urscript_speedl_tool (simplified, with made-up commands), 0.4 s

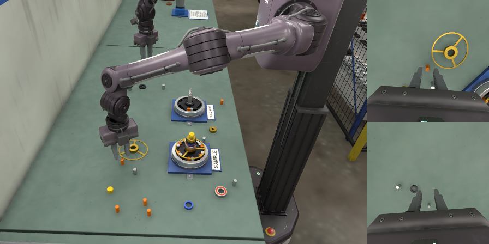R -140 639 1272, 0 100 0, 65 0 76, 29. L -172 713 710, 0 100 0, 87 0 49, 27. Base. Camera 762, 3 62 78, 100 -5 0

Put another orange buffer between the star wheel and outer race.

right: speedl(in_tool([0.000, 0.000, 0.000, 0.00, 0.00, 0.00]), a=5)
right: rq_move(187)
left: speedl(in_tool([0.000, 0.000, 0.012, 0.00, 0.00, 0.00]), a=5)
left: rq_move(191)
set_base([0.000, 0.000, 0.000])
